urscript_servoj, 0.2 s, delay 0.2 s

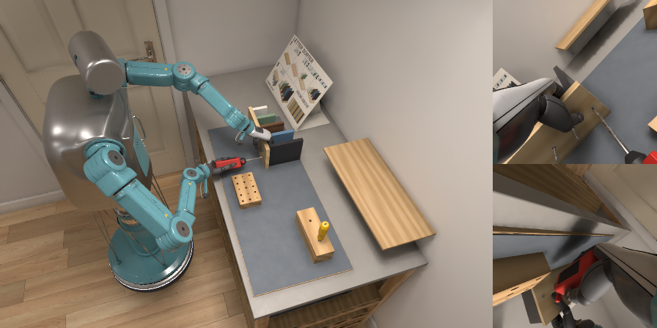R joints 44 40 -84 114 -29 -41 -33, 484 -61 71, 100 4 -4, -5 86 -50, 35, tips 8 22 123, 23 70 125, 5 74 125. L joints 89 -1 -104 57 52 -55 71, 630 -31 92, 5 0 -100, -99 10 -5, 8, tips 16 -42 122, 21 -66 127, 4 -65 126. Torso joints 326. Base. Camera 302 -980 1219, 16 61 -78, 97 -26 0
servoj([0.7603, 0.6910, -1.4656, 1.9900, -0.5045, -0.7076, -0.5709]) # right
rq_move(161) # right
set_thumb([0.008, 0.022, 0.123]) # right
set_index([0.023, 0.070, 0.125]) # right
set_middle([0.005, 0.074, 0.125]) # right
servoj([1.5454, -0.0178, -1.8192, 0.9976, 0.9006, -0.9580, 1.2366]) # left
rq_move(233) # left
set_thumb([0.016, -0.042, 0.122]) # left
set_index([0.021, -0.066, 0.127]) # left
set_middle([0.004, -0.065, 0.126]) # left
set_torso([0.326])
set_base([0.000, 0.000, 0.0000])

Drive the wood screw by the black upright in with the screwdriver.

servoj([0.7740, 0.6871, -1.4425, 1.9540, -0.5094, -0.6683, -0.5468]) # right
rq_move(200) # right
set_thumb([0.018, 0.057, 0.112]) # right
set_index([0.020, 0.046, 0.117]) # right
set_middle([0.004, 0.058, 0.120]) # right
servoj([1.5169, -0.0354, -1.8261, 0.9753, 0.9249, -0.9469, 1.2126]) # left
rq_move(255) # left
set_thumb([0.022, -0.079, 0.098]) # left
set_index([0.019, -0.026, 0.108]) # left
set_middle([0.005, -0.045, 0.117]) # left
